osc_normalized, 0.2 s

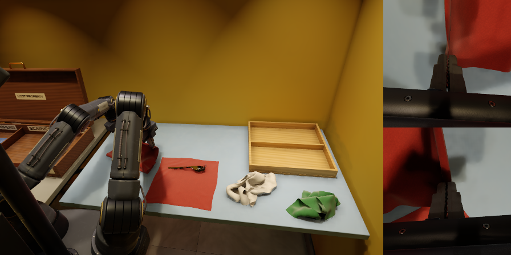R 586 -107 866, 17 -7 -98, 90 -39 19, 2. L 654 86 865, 17 -7 -98, -90 39 -18, 2. Base. Camera -357 -533 1634, 81 18 -56, 17 -98 -7

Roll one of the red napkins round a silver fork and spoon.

[0.071, -0.035, -0.134, -0.006, -0.010, -0.004, 1.00, 0.067, -0.028, -0.134, -0.009, -0.013, -0.001, 1.00, 0.000, 0.000, 0.000]
